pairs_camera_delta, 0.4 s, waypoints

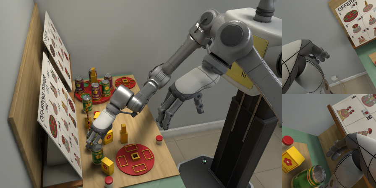R -190 210 1076, -36 78 51, -47 32 -82, 70, tips 12 8 134, 26 94 135, 7 94 136, -11 44 71. L 108 54 673, -4 81 59, 90 -23 37, 104, tips 9 10 133, 25 -112 135, 7 -113 135, -11 -113 131. Base. Camera 948, 4 -81 -59

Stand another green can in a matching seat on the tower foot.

R: position x=-3 y=+21 z=+16 grip=+1 thumb thumb_x=+0 thumb_y=+1 thumb_z=+0 index index_x=+0 index_y=-1 index_z=+0 middle middle_x=+0 middle_y=-1 middle_z=+0 ring ring_x=+0 ring_y=+0 ring_z=+0 | L: position x=+0 y=+0 z=+0 rotation rx=-0.1 ry=+0.0 rz=+0.0 | base forward=+0 left=+0 turn_left=+0.0
